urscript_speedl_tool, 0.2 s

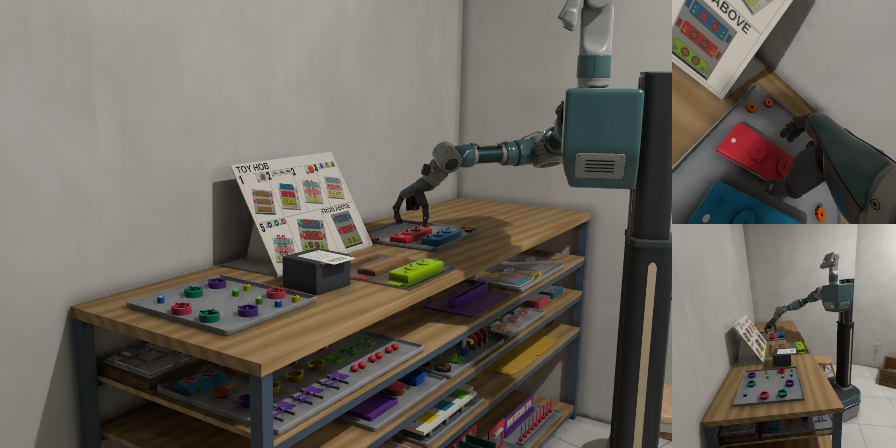R 227 425 2177, 1 100 0, -84 1 54, 69, tips 15 5 124, 24 88 126, 7 89 125, -10 40 66, -21 39 60. Base. Camera 484, 0 20 98, 100 0 0

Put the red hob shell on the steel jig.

speedl(in_tool([0.005, 0.001, 0.096, 0.00, 0.00, 0.00]), a=5)
rq_move(72)
set_thumb([0.000, 0.000, 0.000])
set_index([0.000, 0.000, 0.000])
set_middle([0.000, 0.000, 0.000])
set_ring([0.000, 0.000, 0.000])
set_little([0.000, 0.000, 0.000])
set_base([0.000, 0.000, 0.00])
